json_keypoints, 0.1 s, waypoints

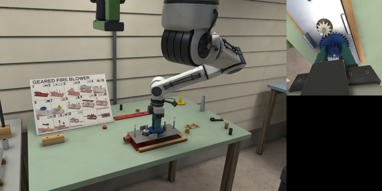R 708 -164 75, -1 0 -100, 96 -28 -1, 40. Base. Camera -158 402 609, 82 -46 -33, -48 -88 4
{"arm": {"points": [708.7, -164.5, 195.3, 679.2, -155.8, 75.4, 737.1, -172.8, 75.1]}, "base": [0.0, 0.0, 0.000]}

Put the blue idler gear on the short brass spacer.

{"arm": {"points": [708.5, -164.3, 195.9, 678.9, -155.6, 76.1, 736.9, -172.6, 75.8]}, "base": [0.4, -0.1, 0.000]}
